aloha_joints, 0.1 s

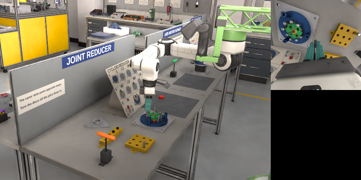R joints 29 89 -95 114 -93 86 -114, 674 182 977, 0 1 -100, -32 95 0, 10. Torso joints 435. Base. Camera 364 1418 1570, 27 -89 -36, -95 -31 4
[0.511, 1.554, -1.655, 1.991, -1.623, 1.495, -1.983, 0.11, 0.435, 0.000, 0.000, 0.000]

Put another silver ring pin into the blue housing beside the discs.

[0.678, 1.564, -1.666, 2.062, -1.622, 1.488, -2.079, 0.00, 0.434, 0.000, 0.000, 0.000]
